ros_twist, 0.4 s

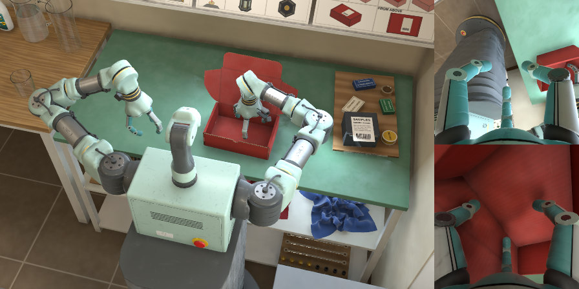R 547 -74 39, 10 -1 -99, -48 88 -5, 99, tips 0 -58 146, 50 29 147, -50 29 146. L 320 225 199, -1 -26 -97, 99 15 -5, 60, tips 0 38 147, 33 -19 146, -33 -19 146. Base. Camera -721 -298 1553, 59 16 -79, 25 -97 -1

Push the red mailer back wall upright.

right_twist: {linear: {x: -0.001, y: 0.000, z: 0.001}, angular: {x: 0.00, y: 0.00, z: 0.00}}
right_gripper: {position: 0.100}
right_thumb: {thumb_x: 0.000, thumb_y: 0.000, thumb_z: 0.000}
right_index: {index_x: 0.000, index_y: 0.000, index_z: 0.000}
right_middle: {middle_x: 0.000, middle_y: 0.000, middle_z: 0.000}
left_twist: {linear: {x: -0.001, y: 0.000, z: 0.000}, angular: {x: 0.00, y: 0.00, z: 0.00}}
left_gripper: {position: 0.060}
left_thumb: {thumb_x: 0.000, thumb_y: 0.000, thumb_z: 0.000}
left_index: {index_x: 0.000, index_y: 0.000, index_z: 0.000}
left_middle: {middle_x: 0.000, middle_y: 0.000, middle_z: 0.000}
cmd_vel: {linear: {x: 0.007, y: 0.002}, angular: {z: 0.000}}
